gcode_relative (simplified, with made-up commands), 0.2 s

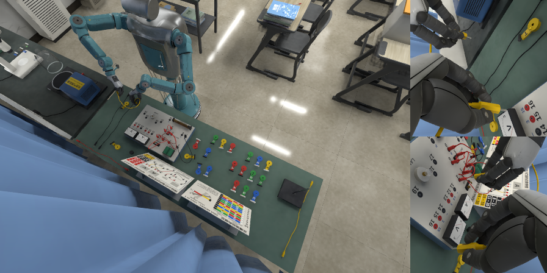R 500 -76 266, 43 -12 -89, 25 97 0, 5, tips 15 35 124, 24 55 125, 6 54 125. L 501 83 247, 44 11 -89, -25 97 0, 3, tips 15 -40 124, 24 -61 126, 6 -54 125. Base. Camera 897 909 1378, -32 -22 -92, -47 88 -5

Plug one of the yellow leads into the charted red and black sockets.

T1 G91 G1 X-0.9 Y-3.1 Z-13.9 A0.0 B0.0 C0.0 S0.0
T2 G91 G1 X0.0 Y0.0 Z0.0 A0.0 B0.0 C0.0 S0.0
